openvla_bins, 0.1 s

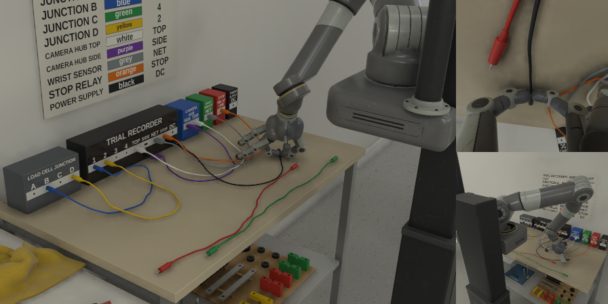R 160 10 1891, -7 66 75, -100 -9 0, 0, tips 0 -15 158, 30 124 157, 0 9 161, -30 120 160. Base. Camera 761, 3 -92 -40

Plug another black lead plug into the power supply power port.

127 126 127 128 128 128 1 128 128 128 128 128 128 128 128 128 128 126 130 128 128 128
